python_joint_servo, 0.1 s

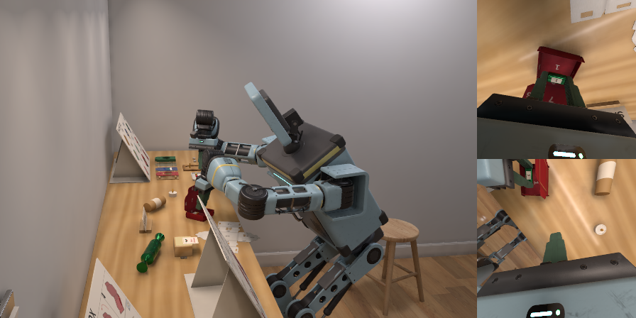R joints 114 53 -39 118 -78 116 9, 447 -261 164, 14 21 -97, 83 -55 0, 0. L joints 124 2 -76 90 -100 93 -142, 495 -100 55, 16 -19 -97, 75 67 -1, 34. Torso joints 269. Base. Camera 1066 1680 789, -36 -89 -28, -93 37 3
right.servo_j([1.982, 0.925, -0.678, 2.060, -1.358, 2.017, 0.158])
right.gripper.move(0.000)
left.servo_j([2.158, 0.038, -1.320, 1.578, -1.754, 1.624, -2.474])
left.gripper.move(0.034)
torso.move(0.269)
base.move(0.000, 0.000, 0.000)

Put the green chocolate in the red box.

left.servo_j([2.130, 0.041, -1.345, 1.590, -1.781, 1.597, -2.468])
left.gripper.move(0.030)
